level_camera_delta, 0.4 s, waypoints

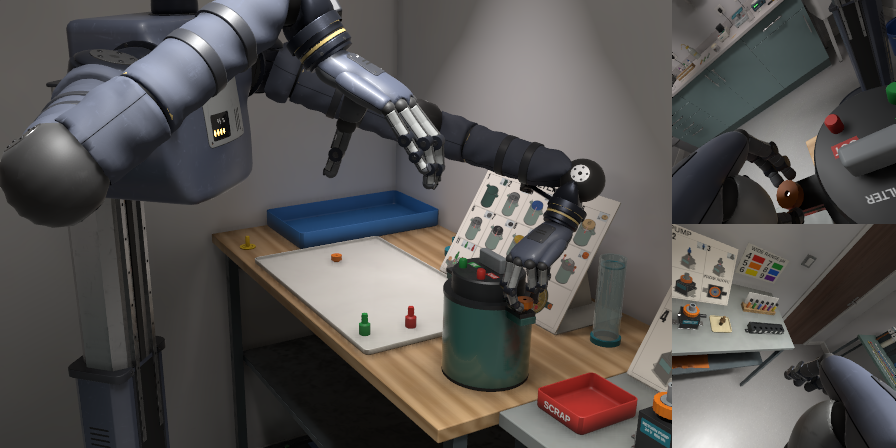R 48 217 865, 0 100 0, 95 0 -31, 96, tips 15 -12 123, 21 106 124, 4 106 125, -13 107 122, -28 104 102. L 314 539 1247, 0 100 0, 82 0 57, 28, tips 15 -25 124, 24 -68 126, 6 -68 125, -10 -42 56, -22 -42 51. Base. Camera 1578, 0 31 95, 100 1 0

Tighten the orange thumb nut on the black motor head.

R500500500 L500501501500494500504t500502500i500497500m500498500r500501506l501502504 B500500500
